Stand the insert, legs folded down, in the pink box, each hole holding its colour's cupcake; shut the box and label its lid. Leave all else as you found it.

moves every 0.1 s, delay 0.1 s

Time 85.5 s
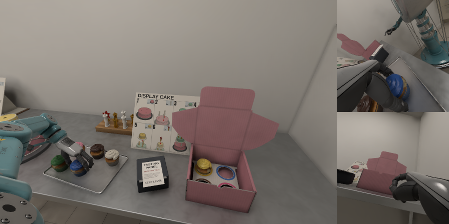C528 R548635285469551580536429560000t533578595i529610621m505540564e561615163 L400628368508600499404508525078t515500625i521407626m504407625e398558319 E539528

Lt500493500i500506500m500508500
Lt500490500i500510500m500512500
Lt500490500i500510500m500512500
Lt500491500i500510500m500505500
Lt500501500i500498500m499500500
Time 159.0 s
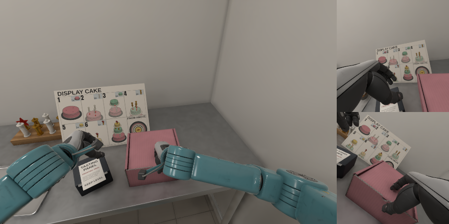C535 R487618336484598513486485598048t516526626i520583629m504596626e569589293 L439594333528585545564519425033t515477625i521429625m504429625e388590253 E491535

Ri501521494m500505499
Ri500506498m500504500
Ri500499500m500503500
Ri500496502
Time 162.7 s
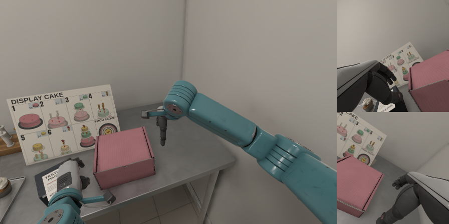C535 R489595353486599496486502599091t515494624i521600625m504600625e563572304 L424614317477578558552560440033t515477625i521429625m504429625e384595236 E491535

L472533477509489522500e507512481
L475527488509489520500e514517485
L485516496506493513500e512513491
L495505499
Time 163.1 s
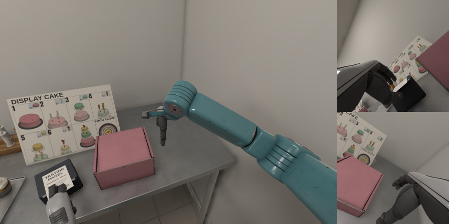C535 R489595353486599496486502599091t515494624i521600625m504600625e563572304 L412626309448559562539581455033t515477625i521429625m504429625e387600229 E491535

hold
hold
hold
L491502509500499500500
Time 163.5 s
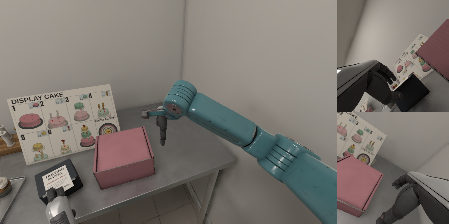C535 R489595353486599496486502599091t515494624i521600625m504600625e563572304 L411626309446558562538582456033t515477625i521429625m504429625e388600229 E491535

L484504516
L485503515500499500500
L490501510
L494500507
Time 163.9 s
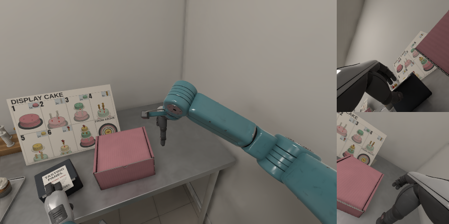C535 R489595353487599496486502599091t515494624i521600625m504600625e563572304 L406628315445558561538582457033t515477625i521429625m504429625e387599231 E491535

L495500506
L496500504
hold
hold
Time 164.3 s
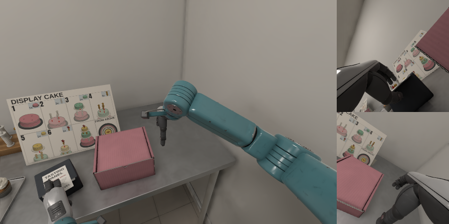C535 R489595353486599496486502599091t515494624i521600625m504600625e563572304 L404628316445558561538582457033t515477625i521429625m504429625e386599231 E491535

Lt500496499i500502500m500502500
Lt500494499i500505500m500505500
Lt500494500
Li500505500m500505500
Lt500497500i500505500m500505500
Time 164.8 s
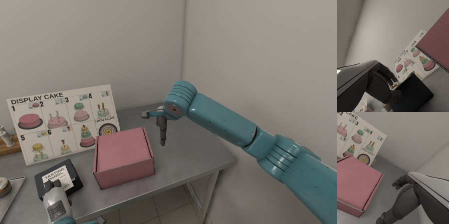C535 R489595353486599496486502599091t515494624i521600625m504600625e563572304 L404628316445558561538582457022t515471624i521434625m504434625e386599231 E491535

Lt500496500i500505500m500505500
Lt500496500i500505500m500505500
Lt500496500i500505500m500505500
Lt500496500i500505500m500505500
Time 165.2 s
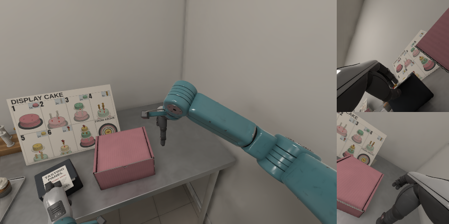C535 R489595353486599496486502599091t515494624i521600625m504600625e563572304 L404628316445558561538582457012t515467624i521440625m504441625e386599231 E491535

Lt500495500i500505500m500505500
Lt500495500i500505500m500505500
Lt500495500i500506500m500505500
Lt500495500i500503500m500501500
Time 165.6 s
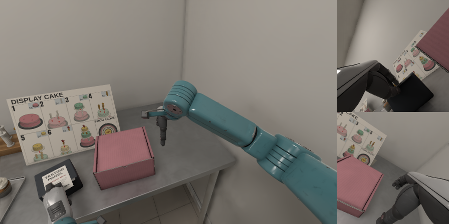C535 R489595353486599496486502599091t515494624i521600625m504600625e563572304 L404627316445557561538582457003t515464625i521445626m504445626e386599232 E491535

Lt500497499i500503499m500502499
Lt501491497i500505498m500504498
Lt501487495i499509496m501506497
Lt502486495i499510496
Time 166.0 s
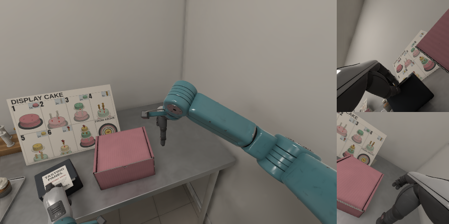C535 R489595353486599496486502599091t515494624i521600625m504600625e563572304 L404627316445557561538582457000t515461624i521446626m504445626e386599232 E491535

L500502500t501488496m501506497
Lt501490496
Lm500506497
hold
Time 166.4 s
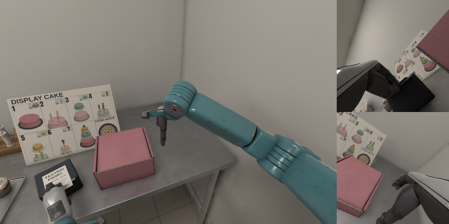C535 R489595353486599496486502599091t515494624i521600625m504600625e563572304 L404627316445557561538582458000t515459624i521446626m505445626e386599232 E491535

hold
L504495495
L508488491
L512484487
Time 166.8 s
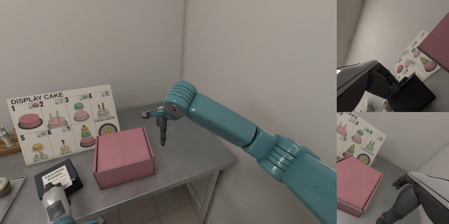C535 R489595353487599495486503599091t515494624i521600625m504600625e563572304 L406625314445557561538582457000t515459623i521447625m504447625e386598230 E491535

L512482487
L510482489
L509483490e503504493
L509483490e506507489
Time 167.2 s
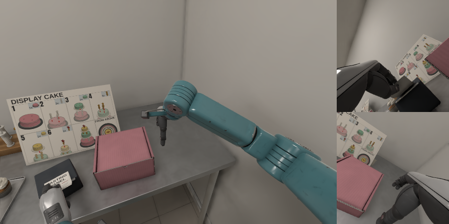C535 R489595353486599496486502599091t515494624i521600625m504600625e563572304 L410617310446558561538582457000t515459623i521448625m504447625e386599229 E491535

L510481490e507508488
L507472492e507507489
L505463497e509509491
L508459506e514511502
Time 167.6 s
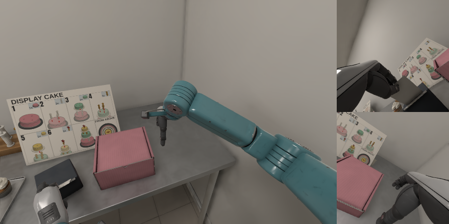C535 R489595353486599496486502599091t515494624i521600625m504600625e563572304 L413606307446558561539582457000t515459623i521448625m504447625e389602224 E491535

L513461516500501500500e522514514
L520469529501504501500e526513522
L525478537501508501500
L528485541500511500500
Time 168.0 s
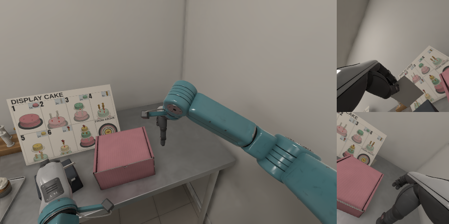C535 R489595353486599496486502599091t515494624i521600625m504600625e563572304 L421593317449557564536582455000t515459623i521448625m504447625e399607233 E491535

L530489542500512500500
L532494543500512500500
L533497543500512500500e513495530
L533501542500513499500e511493528
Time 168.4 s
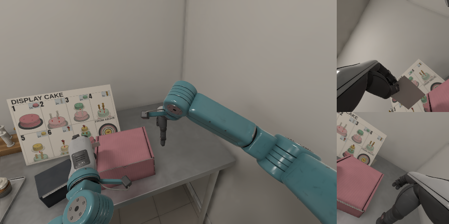C535 R489595353487599496486502599091t515494624i521600625m504600625e563572304 L435589335460557571528582450000t515459623i521448625m504447625e406606246 E491535

L532505541500513499500e511493524
L532512539500513500500e512494521
L530516536500511500500e512495517
L519513522500507499500
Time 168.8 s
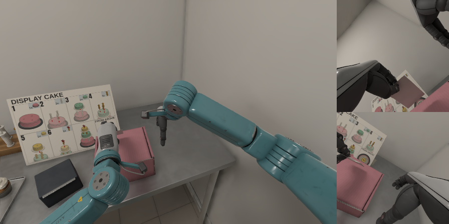C535 R489595353487599496486502599091t515494624i521600625m504600625e563572304 L448593352472558577519582446000t515459623i521448625m504447625e412604255 E491535

L507506508
Lt500492497i500509496
hold
hold
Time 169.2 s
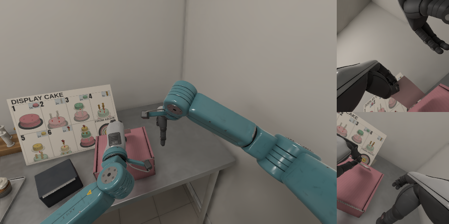C535 R489595353486599496486502599091t515494624i521600625m504600625e563572304 L450594354475558578518582445000t515459623i522449625m504447625e413604256 E491535

L500501500i499507497
L500502500
L500505500500501500500
L499509500
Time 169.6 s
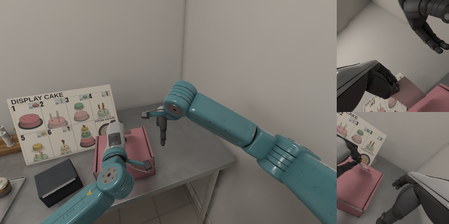C535 R489595353486599496486502599091t515494624i521600625m504600625e563572304 L450595354475558578518582445000t515459623i522449625m504447625e412604256 E491535

L499510499500501500500
L500511498
L501513495501501500500
L502516491
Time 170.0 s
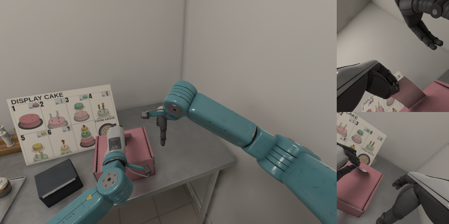C535 R489595353486599496486502599091t515494624i521600625m504600625e563572304 L450600353476558578517582445000t515459623i522449625m504447625e412605253 E491535

L504519488
L504522487
L504522489e499505491
L503521491
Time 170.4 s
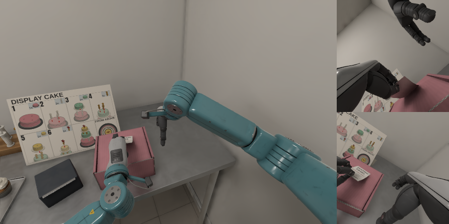C535 R489595353486599496486502599091t515494624i521600625m504600625e563572304 L452608348476557579517582445000t515459623i522449625m504447625e412608249 E491535

L502517493
L501513495
L501507498
L500502500499500500500t501493498i499505498m500503499
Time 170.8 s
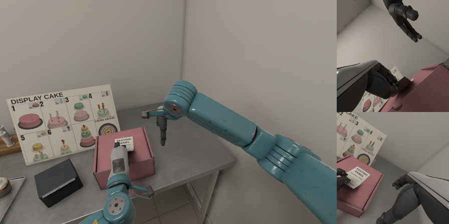C535 R489595353486599496486502599091t515494624i521600625m504600625e563572304 L452614346476557579517582445000t515459623i522449625m504448625e412609246 E491535

L500499501494500498500t500498499i500502499m500501499
L499497503489500497500t500501500i500499500m500499500
L499496504486500496500t500501500i500499500m500498500
L499496505485500496500m500499500
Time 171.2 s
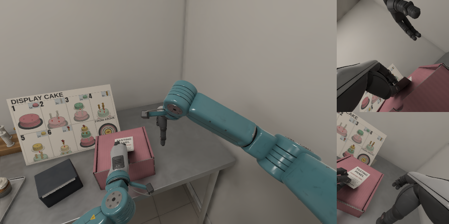C535 R489595353486599496486502599091t515494624i521600625m504600625e563572304 L452613347478568570520573435000t515461623i522448625m504446625e412608248 E491535

L498497505484500495500t500501500i500499500m500499500
L498498505483500494500t500504500i500496500m500496500e501492516
L498499505482500494500t500509500i500491500m500492500e502490518
L498499506482500495500t500507500i500495500m500496500
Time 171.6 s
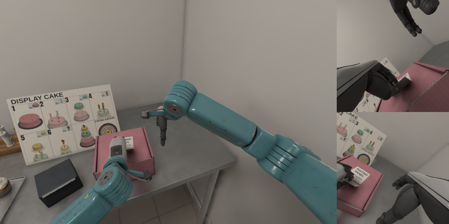C535 R489595353486599496486502599091t515494624i521600625m504600625e563572304 L452613348484584551525554419006t515464623i522444625m504442625e413605254 E491535

L498500506482500495500t500512501i500492501m500493501
L499501505482500494500t500510501
L499501505482500494500t500509501
L499501506482500494500t500506500i500497500m500497500
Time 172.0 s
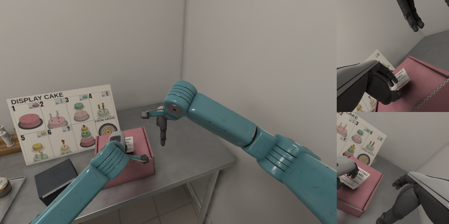C535 R489595353487599496486502599091t515494624i521600625m504600625e563572304 L451614349492596527528529408025t515476624i522436626m504436625e417601262 E491535

L499501505482500494500e504483522
L499503504481500494500t500501500e499478523
L498504504481500495500e499476523
L499504504482500495500t500498500e499476521
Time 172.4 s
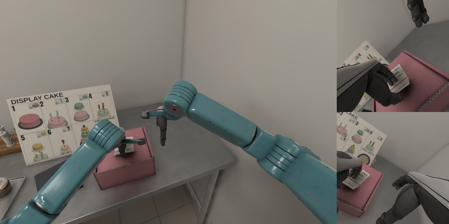C535 R489595353486599496486502599091t515494624i521600625m504600625e563572304 L451616350500600500529500404031t515480624i522435625m504434625e417593271 E491535

L499502503489500496500t500496500e498484513
L499501502496500498500t500495500
Lt501494500
Lt501493500
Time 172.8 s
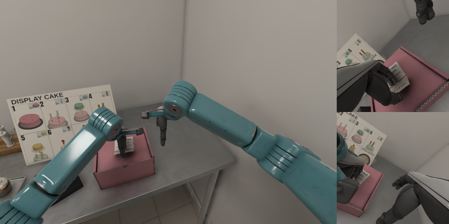C535 R489595353486599496486502599091t515494624i521600625m504600625e563572305 L451616351503599490529489405029t515478625i522435625m504434625e417588275 E491535

Lt501494499i499503499m500501499
Lt501491498i499506498m500503499
Lt501488497i499508498m500504499
hold
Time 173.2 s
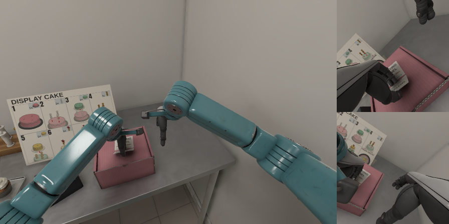C535 R489595353486599496486502599091t515494624i521600625m504600625e563572305 L451616351503599490529490405018t516471623i521440624m504436624e417588275 E491535

Lt500491498i500505499m500503499
Lt499505502i501492502m500496501
L500501499t499510502i501487502m500492501
L500501498t499511502i501486502m500493501
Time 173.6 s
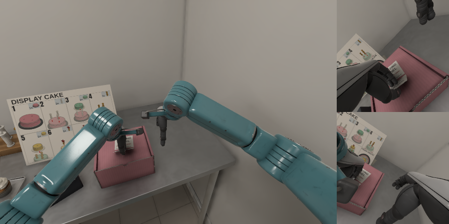C535 R489595353486599496486502599091t515494624i521600625m504600625e563572304 L451616351503599490529490405021t515471624i521435625m504434625e417589275 E491535

L501500497499500500500t499511501i500493500m500495500
L501501496t500510501i500495500m500498500
L502501496t500511500i500493500m500497500
L501501497t500504500i500493501
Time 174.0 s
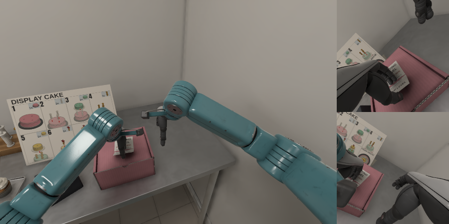C535 R489595353486599496486502599091t515494624i521600625m504600625e563572305 L451616349503599490529489405038t515482625i521429625m504429625e417589274 E491535

L501501497i500492500m500495500
L501501497499500500500i500492501
L501501497t500501499i500490500m500495500
L501501497
